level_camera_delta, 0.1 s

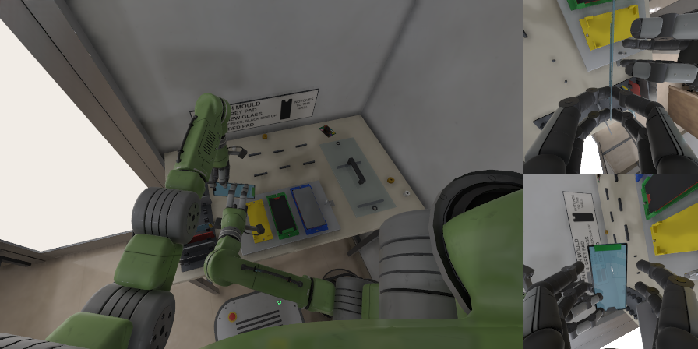R -72 679 335, 8 39 92, -7 92 -38, 74, tips 18 -45 147, 18 45 146, -18 45 147, -18 -45 147. L -139 661 380, -4 94 -34, -7 -34 -94, 0, tips 18 5 145, 18 -5 144, -18 -5 144, -18 6 144. Base. Head -15 58. Camera 826, 0 85 53, 100 0 0

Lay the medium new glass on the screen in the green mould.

R494498499503499496501t500500500i500500500m500500500r500500500 L506499497498501499500t500474483i500536473m500536473r500464473 B500500500
